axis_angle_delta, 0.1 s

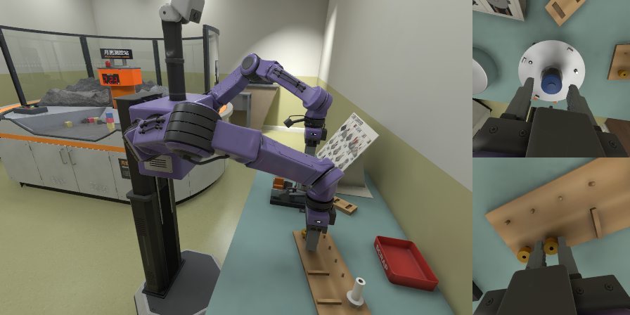R 559 -251 41, 0 0 -100, 1 -100 0, 23. L 545 22 181, 0 0 -100, 0 -100 0, 56. Base. Camera 466 -782 507, -22 89 -40, 97 24 2

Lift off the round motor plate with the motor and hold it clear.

right position: 0.0 0.0 -0.5; gripper: 0.0
left position: 0.0 0.0 0.3; rotation: 0.14 0.98 0.13 0.1
base: 0.0 0.0 0.0
